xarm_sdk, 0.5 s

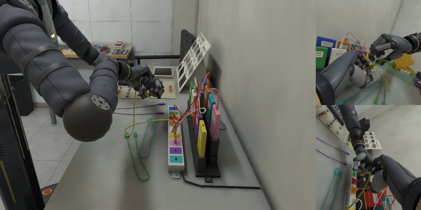R 437 -40 909, 56 4 -82, 45 83 34, 6, tips 18 32 106, 18 62 108, 6 44 74, -10 41 66, -22 39 60. L 441 -42 880, -39 -85 -34, -71 52 -48, 1, tips 18 -35 107, 18 -57 108, 7 -45 63, -10 -43 56, -22 -42 51. Base. Camera 279 -889 1265, 21 88 -44, 97 -23 1
right.set_servo_cartesian([437.4, -40.3, 909.2, 157.3, 26.7, 141.0])
right.set_gripper_position(52)
right.move_thumb(17.7, 32.0, 106.2)
right.move_index(17.8, 61.9, 108.0)
right.move_middle(6.4, 43.8, 74.2)
right.move_ring(-9.7, 40.5, 65.9)
right.move_little(-21.5, 39.2, 59.8)
left.set_servo_cartesian([440.7, -41.9, 879.8, -125.5, -54.3, -174.7])
left.set_gripper_position(10)
left.move_thumb(17.6, -34.9, 106.8)
left.move_index(18.3, -57.3, 108.5)
left.move_middle(6.5, -44.6, 62.7)
left.move_ring(-10.0, -42.8, 55.8)
left.move_little(-21.7, -41.7, 51.1)
base.move(0.0, 0.0, 0.0)

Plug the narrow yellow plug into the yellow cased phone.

right.set_servo_cartesian([434.3, -37.2, 899.3, 157.4, 26.8, 140.8])
right.set_gripper_position(35)
right.move_thumb(17.5, 32.8, 106.7)
right.move_index(18.3, 60.7, 108.1)
right.move_middle(5.6, 43.9, 73.9)
right.move_ring(-9.7, 40.5, 66.0)
right.move_little(-20.5, 39.2, 59.0)
left.set_servo_cartesian([440.3, -42.0, 880.1, -125.5, -54.3, -174.7])
left.set_gripper_position(0)
left.move_thumb(20.0, -53.5, 95.0)
left.move_index(22.6, -39.4, 96.6)
left.move_middle(6.6, -44.7, 62.7)
left.move_ring(-10.1, -43.1, 55.6)
left.move_little(-21.2, -41.3, 51.4)
